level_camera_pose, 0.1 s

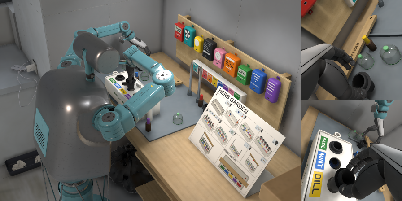R -95 1035 1715, 0 100 0, 0 0 100, 36, tips 15 20 124, 24 70 125, 6 73 125. L -52 1094 2053, 0 100 -1, -100 0 1, 58, tips 15 -10 124, 24 -83 125, 7 -84 125. Base. Camera 1193, 1 57 82, 100 -1 0
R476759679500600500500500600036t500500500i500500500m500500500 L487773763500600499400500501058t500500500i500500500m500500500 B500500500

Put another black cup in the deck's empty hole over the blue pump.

R476759679500600500500500600022t501510498i500496499m500493498 L488774765500600500400500500059t500499500i500499500
